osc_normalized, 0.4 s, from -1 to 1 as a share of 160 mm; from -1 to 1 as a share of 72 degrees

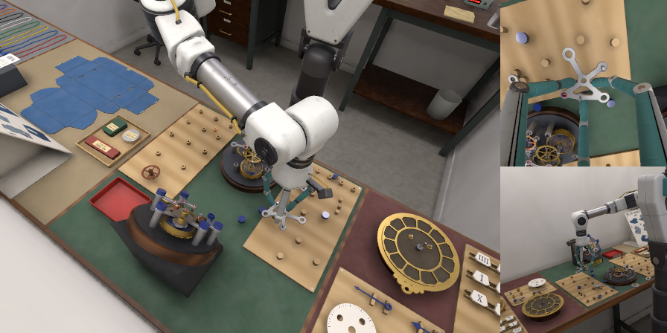R 477 115 941, 1 1 -100, 68 -73 0, 32, tips 0 -22 199, 18 11 199, -20 12 199. Camera 827 175 1547, -56 -25 -79, -50 86 8

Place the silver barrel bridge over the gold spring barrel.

[-0.300, -0.436, 0.038, 0.000, 0.003, 0.008, 0.81, 0.000, 0.000, 0.000, 0.000, 0.000, 0.000, 0.000, 0.000, 0.000]
